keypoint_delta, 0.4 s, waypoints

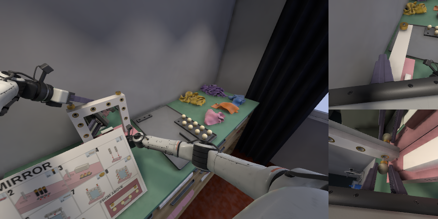R -366 490 377, -97 26 -2, 25 94 22, 30. L -370 276 499, 30 61 73, 92 0 -38, 0. Base. Head -30 33. Camera 566, 0 54 84, 100 0 0

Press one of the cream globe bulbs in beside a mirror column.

R492500509502511504498492500 L501510499501502497501502498 B500500500
